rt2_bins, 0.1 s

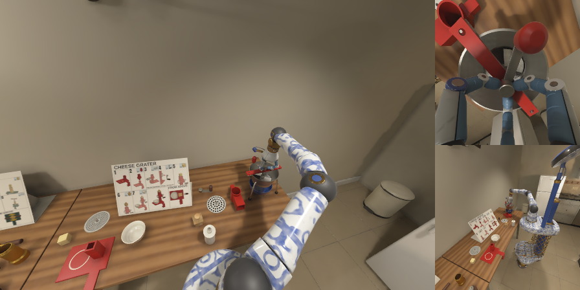R 427 -471 203, 11 0 -99, 14 -99 2, 22, tips 0 -22 132, 15 11 133, -15 9 132. Base. Camera 16 106 823, 71 -42 -57, -51 -86 0

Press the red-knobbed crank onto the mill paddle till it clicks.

0 128 128 139 128 128 128 193 128 124 128 133 130 128 124 130 128 128 128 128
